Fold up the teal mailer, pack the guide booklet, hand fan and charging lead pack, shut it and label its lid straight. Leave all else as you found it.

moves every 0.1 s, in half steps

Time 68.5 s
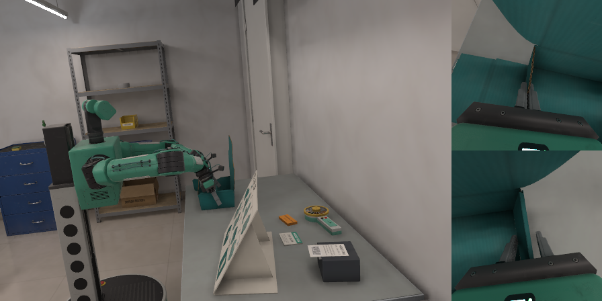C512 R478654675538592489506485401040e438578594 L478653743558581506509501400002e402607821

L501504496
R500500497500500500460 L502496497
L504494495
L501496498
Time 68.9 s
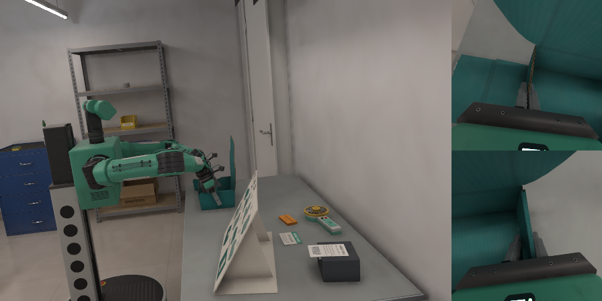C512 R478655674538592489506486401020e437578593 L478652743556583505508501400002e402607821

hold
hold
R498504499497502500500
R498504499504502501500
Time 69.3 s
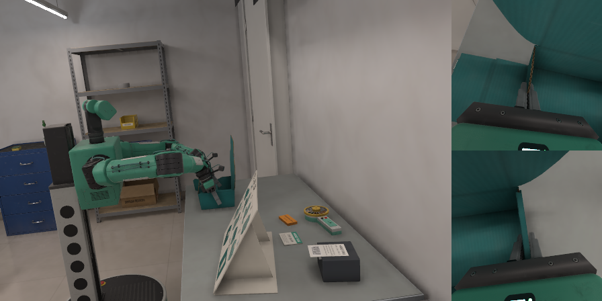C512 R478654674538592494506491401012e436579590 L479652743556583505508501400002e402607821

R500502497507500500500
R498502496506500499500
R498500499503500500500
hold
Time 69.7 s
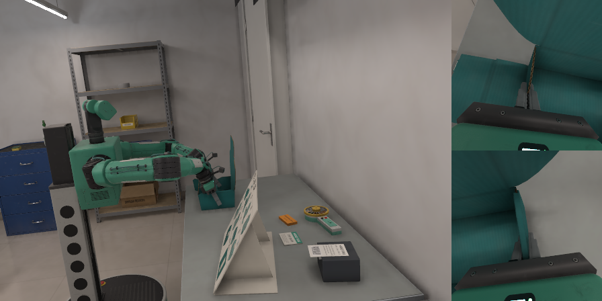C512 R478655674537593501506499400008e434581586 L478652743556583505508501400002e402607821

hold
R497498500
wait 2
R497500500
R496500499
